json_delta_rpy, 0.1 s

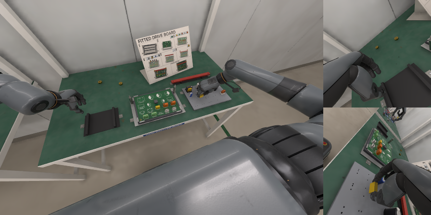R 449 -431 47, 18 -1 -98, 29 96 4, 8, tips 15 29 123, 25 64 125, 6 44 64, -13 42 57. L 527 229 150, 0 0 -100, -100 6 0, 35, tips 17 -21 124, 26 -72 125, 6 -72 125, -13 -40 66. Base. Head -21 56. Camera 116 -26 578, 52 -20 -83, -36 -93 0

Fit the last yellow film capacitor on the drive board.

{"right": {"position": {"x": 1.5, "y": 18.7, "z": 6.3}, "grip": 0.00, "thumb": {"thumb_x": 0.1, "thumb_y": -0.6, "thumb_z": 1.0}}}
